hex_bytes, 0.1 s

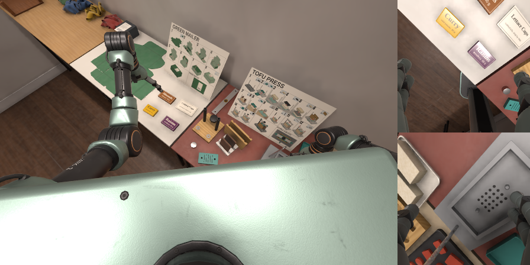R 458 714 109, -5 92 -38, -12 37 92, 117, tips 0 -68 146, 12 66 147, -12 67 147. L -254 567 453, 0 100 0, 99 0 11, 126, tips 0 75 145, 12 -74 147, -12 -74 147. Base. Camera 832, 0 92 39, 100 0 0

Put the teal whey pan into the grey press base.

7228B07B77B0856A5011F800800800800800800800800800800800800800800800000800800800800800800800800800800800800
